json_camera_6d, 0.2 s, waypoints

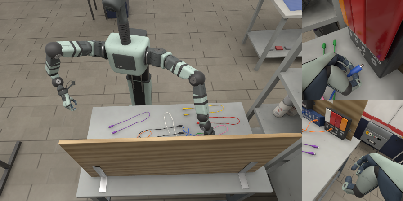R -511 46 1336, 45 51 73, 3 81 -59, 10, tips 14 24 91, 15 55 92, 5 37 63, -9 34 56. L 399 325 1252, -14 93 35, -98 -8 -18, 2, tips 16 -30 90, 16 -51 92, 5 -38 52, -9 -37 46. Base. Camera 1247, -3 -59 -81
{"right": {"position": [-0.511, 0.046, 1.336], "rotation": [0.893, -0.286, -0.347, 0.031, 0.808, -0.588], "gripper": 0.010, "thumb": [0.014, 0.024, 0.091], "index": [0.015, 0.055, 0.092], "middle": [0.005, 0.037, 0.063], "ring": [-0.009, 0.034, 0.056]}, "left": {"position": [0.399, 0.325, 1.252], "rotation": [0.138, 0.364, -0.921, -0.980, -0.082, -0.179], "gripper": 0.002, "thumb": [0.016, -0.030, 0.090], "index": [0.016, -0.051, 0.092], "middle": [0.005, -0.038, 0.052], "ring": [-0.009, -0.037, 0.046]}, "base": [0.000, 0.000, 0.000]}

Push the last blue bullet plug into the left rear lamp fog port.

{"right": {"position": [-0.511, 0.046, 1.337], "rotation": [0.892, -0.288, -0.348, 0.031, 0.808, -0.588], "gripper": 0.010, "thumb": [0.014, 0.023, 0.090], "index": [0.015, 0.055, 0.092], "middle": [0.005, 0.036, 0.063], "ring": [-0.009, 0.034, 0.056]}, "left": {"position": [0.398, 0.339, 1.243], "rotation": [0.114, 0.400, -0.909, -0.981, -0.102, -0.167], "gripper": 0.000, "thumb": [0.017, -0.039, 0.086], "index": [0.017, -0.041, 0.087], "middle": [0.005, -0.038, 0.052], "ring": [-0.009, -0.037, 0.046]}, "base": [0.000, 0.000, 0.000]}
